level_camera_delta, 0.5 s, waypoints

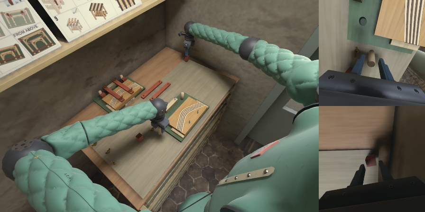R 188 822 1153, 0 100 0, 48 0 88, 40. L -43 837 467, 0 100 0, 76 0 -65, 40. Base. Camera 914, -4 80 60, 100 5 0

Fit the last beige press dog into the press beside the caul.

R500500500 L500503500500500500460 B500500500
